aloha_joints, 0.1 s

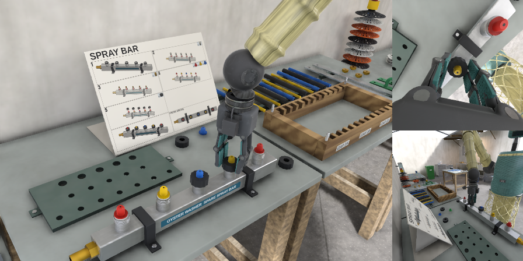R joints 142 13 25 118 -43 -38 129, 631 -94 106, -1 0 -100, -98 -19 1, 40. Torso joints 634. Base. Camera 273 530 613, 52 -68 -52, -77 -63 6
[2.470, 0.221, 0.443, 2.064, -0.758, -0.661, 2.255, 0.36, 0.634, 0.000, 0.000, 0.000]

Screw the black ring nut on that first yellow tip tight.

[2.473, 0.218, 0.439, 2.063, -0.749, -0.659, 2.273, 0.49, 0.634, 0.000, 0.000, 0.000]
